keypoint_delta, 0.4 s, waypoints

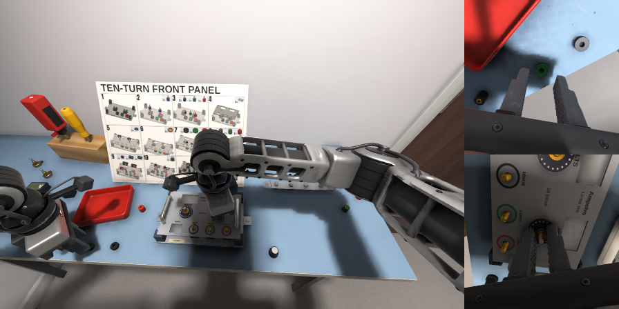R -35 417 209, 0 100 0, -33 0 94, 14. L -349 430 140, 0 100 0, 68 0 -74, 31. Base. Head 0 46. Camera 473, 0 72 70, 100 0 0

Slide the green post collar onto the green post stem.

R500500500500500489501500511 L500500500 B500500500
